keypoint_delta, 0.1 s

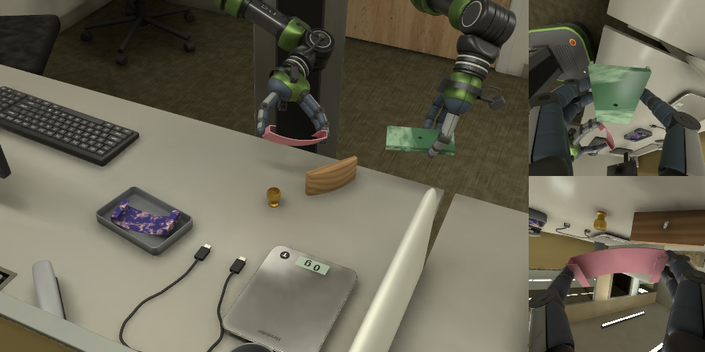R 55 796 1145, 5 39 -92, 96 23 15, 119, tips 0 -68 146, 12 68 147, -12 68 147. L 322 753 1058, -27 96 6, -19 1 -98, 59, tips 0 39 145, 12 -38 146, -12 -38 146. Base. Camera 907, 0 62 78, 100 0 0

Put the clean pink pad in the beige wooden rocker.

R500500497524565525497437480t500511503i500490503m500491503 L500500500502499515497499485t500481497i500514498m500514497 B500500500
